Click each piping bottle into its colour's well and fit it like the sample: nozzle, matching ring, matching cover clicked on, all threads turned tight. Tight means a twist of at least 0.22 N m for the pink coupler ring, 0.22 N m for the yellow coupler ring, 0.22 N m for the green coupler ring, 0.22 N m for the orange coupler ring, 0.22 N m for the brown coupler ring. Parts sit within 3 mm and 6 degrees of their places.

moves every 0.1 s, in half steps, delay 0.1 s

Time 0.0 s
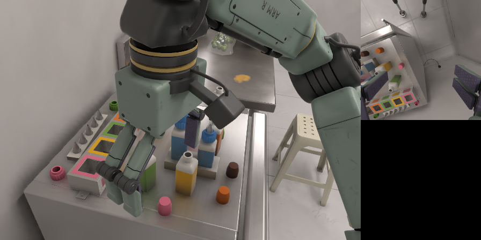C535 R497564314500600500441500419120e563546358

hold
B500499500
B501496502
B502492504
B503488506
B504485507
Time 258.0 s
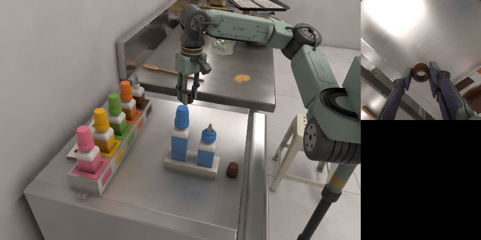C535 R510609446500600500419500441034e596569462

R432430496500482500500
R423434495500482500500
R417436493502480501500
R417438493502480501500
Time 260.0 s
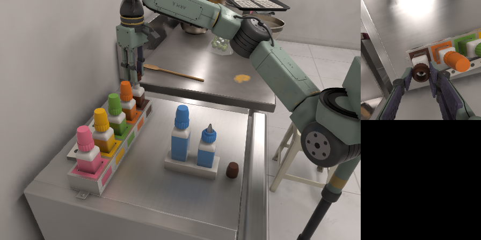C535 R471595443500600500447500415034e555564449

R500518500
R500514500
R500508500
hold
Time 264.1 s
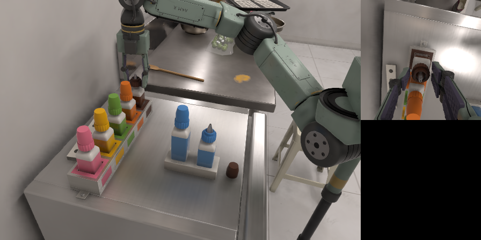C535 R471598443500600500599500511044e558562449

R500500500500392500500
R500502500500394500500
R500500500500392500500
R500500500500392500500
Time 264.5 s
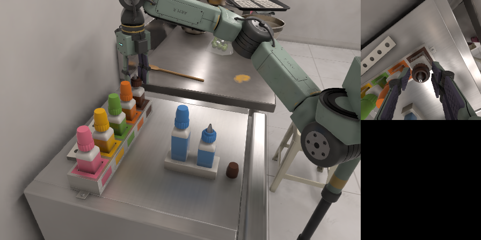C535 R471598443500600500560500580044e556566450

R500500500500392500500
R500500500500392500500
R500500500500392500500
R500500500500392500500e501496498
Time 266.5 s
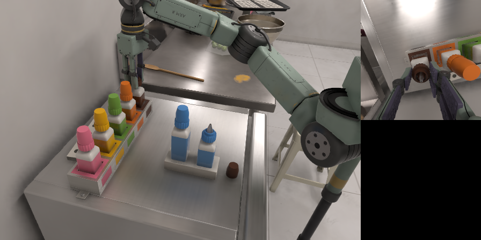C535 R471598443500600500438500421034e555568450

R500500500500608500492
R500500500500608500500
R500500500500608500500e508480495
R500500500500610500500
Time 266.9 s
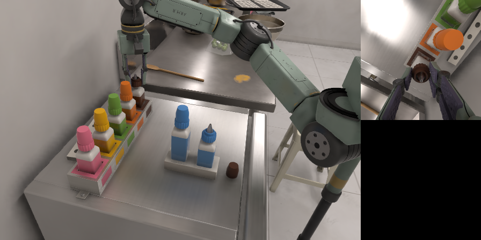C535 R471598443500600500401500489034e557565450

R500500500500608500500
R500500500500608500500
R500500500500608500500
R502500501500606500500
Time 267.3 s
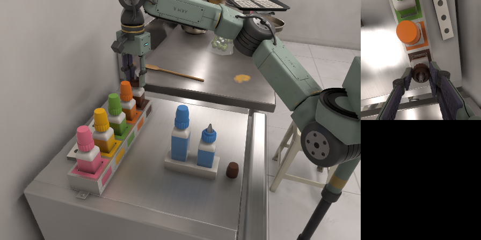C535 R471598443500600500424500565034e558561449

R502498501500606500500
R502498501501606498500
R500498500501608498500e499498497
R502498501500608500500
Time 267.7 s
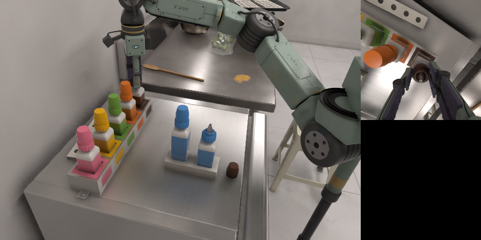C535 R471599443500600500493500600034e559558448

R502498501500608500500e500500500
R502498501500606500500e497502501
R502498501500606500500
R502498501500608500500e499496497
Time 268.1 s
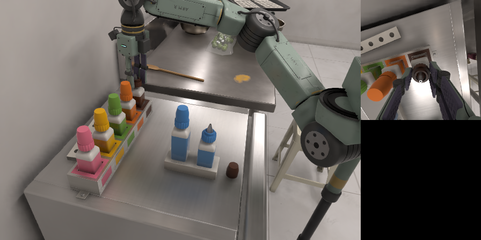C535 R471599443500600500567500574034e559558447

R502498501500608500500e497502501
R502498501500608500500
R502496501500608500500e499502502
R502496501500608500500
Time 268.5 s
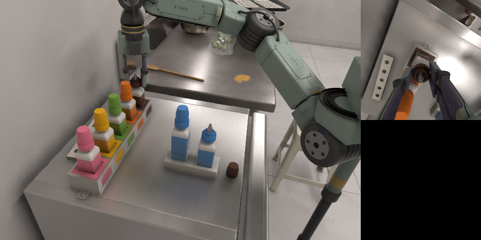C535 R471599443500600500600500502034e559558447

R500496500500600500500
R500496500500564500500
hold
hold
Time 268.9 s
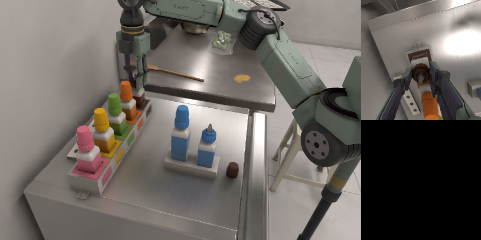C535 R471599443500600500585500447034e559556446

hold
R500498500500494500510
R500500500500482500500
R500502500500448500500
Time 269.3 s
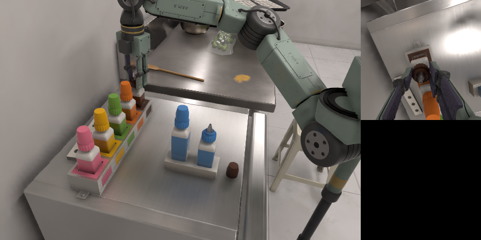C535 R471599443500600500587500450036e559556447

R500502500500412500500
R501502498500396500500
R503502499500392500500
R500500500500392500500
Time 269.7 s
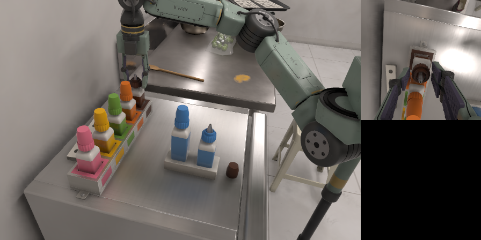C535 R471599443500600500599500512044e558560448

R499500502500392500500
R500500500500394500500
R500500500500392500500
R500500500500394500500
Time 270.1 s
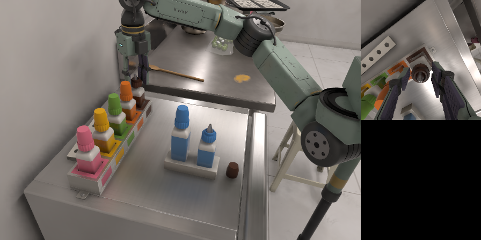C535 R471599443500600500559500580044e557564450

R500500500500394500500
R500500500500392500500
R500500500500392500500
R500502500500392500500
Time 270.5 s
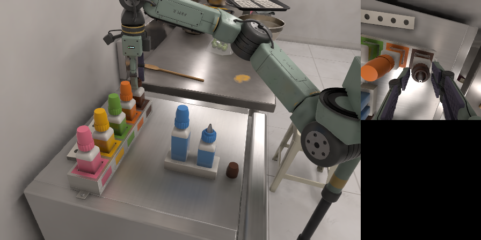C535 R471599443500600500483500598044e556567451

R500500500500394500500
R500500500500392500500e499496497
R500500500500392500500
R500498500500394500500
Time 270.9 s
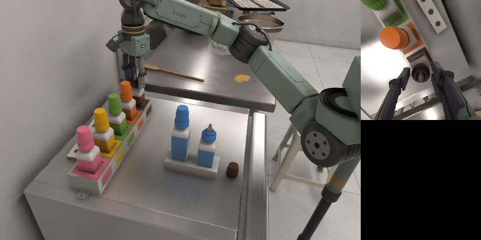C535 R471599443500600499417500556044e556568451

R500500500500392500500
R500502500500394500500e506490499
R500500500502392501500
R501498498502394501500
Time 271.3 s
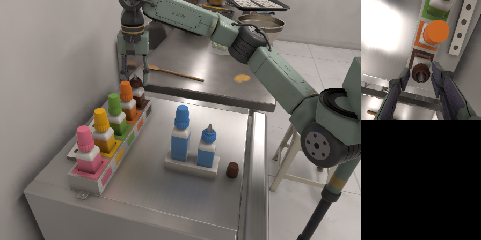C535 R471599443500600500402500478044e556568451

R500500500500394500500
R500500500500396500500e501492498
R500500500500402500484
R500500500500446500500
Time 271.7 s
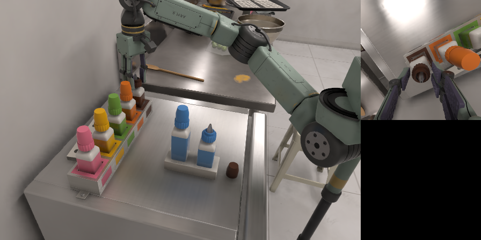C535 R471599443500600500447500415044e556568451

R499502502500498500500
R500500500500552500500e504488498
R500500500500590500500
R500500500500606500500
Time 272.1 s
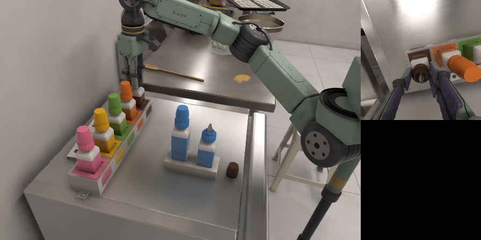C535 R471599443500600500438500421034e556567450

R500500500500606500492
R500500500500606500500
R500500500500606500500
R502498501500606500500
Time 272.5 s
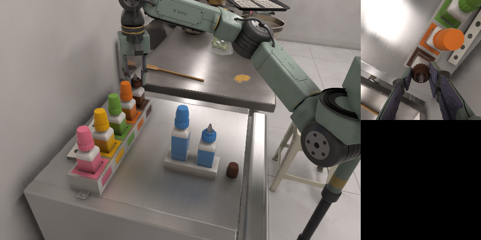C535 R471599443500600500401500490034e557563450

R502498501500608500500
R502498501500606500500
R502498501500606500500e506474490
R502498501500608500500
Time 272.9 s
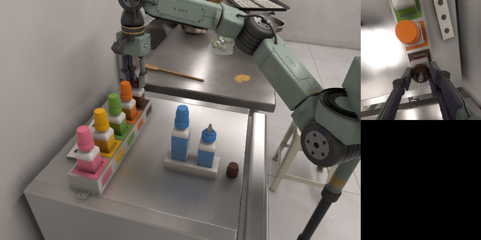C535 R471599443500600500424500565034e559559448

R502498501500606500500e501496498
R502498501500606500500
R502498501500608500500e501496498
R502498501500608500500e499504502
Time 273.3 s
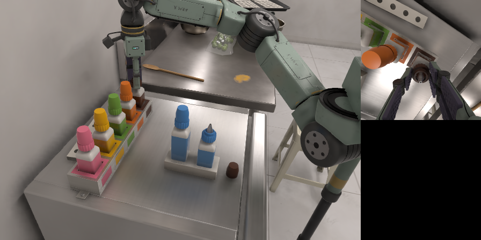C535 R471599443500600500494500600034e559558447

R502498501500606500500
R502496501500606500500e500500500
R502496501500606500500e498506503
R502496501500606500500
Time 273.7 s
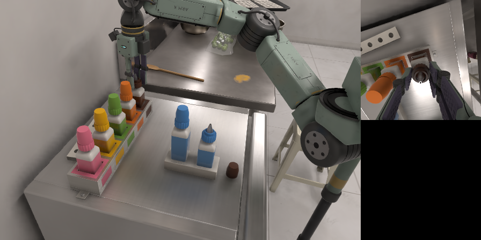C535 R471599443500600500568500573034e559559448

R501496498500604500500e500500500
R500496500500606500500
R500496500500608500500e500492496
R500496500500608500500e500502500
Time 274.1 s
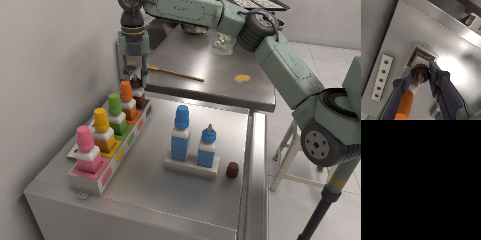C535 R471599443500600500600500502034e559558447

R500496500500598500500e499504502
R500496500500562500500
hold
hold
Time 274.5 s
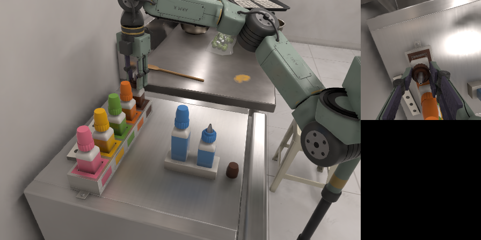C535 R471600443500600500585500447034e559558447

hold
R500498500500494500510
R500500500500482500500
R500500500500446500500
